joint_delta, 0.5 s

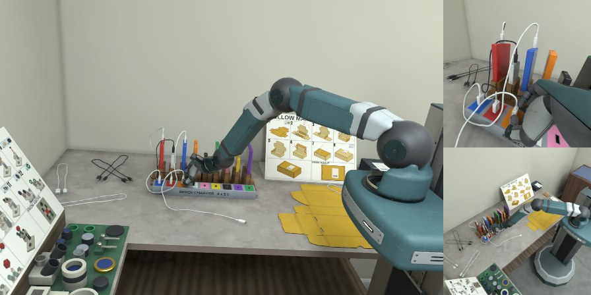R joints 51 78 69 -18 47, 551 -550 48, 57 -1 -82, 5 -100 4, 11, tips 17 29 106, 18 65 107, 6 44 78. Torso joints 767. Base. Camera 540 741 707, -9 -93 -37, -99 6 10

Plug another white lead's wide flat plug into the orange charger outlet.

R498491503507499499t500499500i500500500m500500498 B500500500
